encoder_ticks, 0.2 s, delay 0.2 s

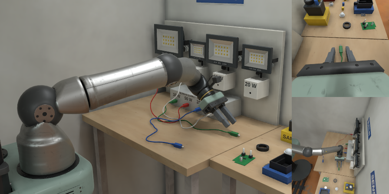R joints 14 81 58 59 -107 97 125, 731 -45 49, 11 -76 -64, -99 -15 1, 34. Torso joints 516. Base. Camera -291 -888 573, 57 76 -30, 79 -61 -4
2206,2967,2713,2722,835,3150,3467,34,516,0,0,2048

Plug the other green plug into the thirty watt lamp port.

2204,2997,2691,2694,830,3120,3478,34,516,0,0,2048
